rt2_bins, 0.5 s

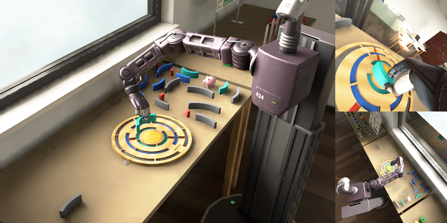R 353 -438 886, 0 6 -100, 7 100 6, 10, tips 13 28 104, 20 50 105, 5 51 105, -8 34 53, -16 30 49. Base. Camera 1212 613 1847, -57 -60 -56, -74 67 3

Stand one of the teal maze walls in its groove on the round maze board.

0 129 127 100 128 127 128 255 128 128 128 128 128 128 128 128 128 128 128 128 128 128 128 128 128 128
